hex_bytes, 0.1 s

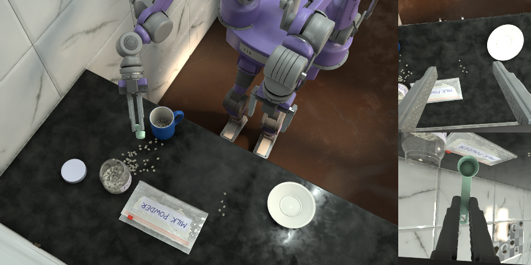R -162 1155 561, 11 46 -88, 99 -3 11, 11. L 187 991 505, 0 100 0, 87 0 -49, 80. Camera 1346, 1 90 43, 100 -1 0

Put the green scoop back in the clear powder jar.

7897508D48CE90D89CFFF800800800800800800000
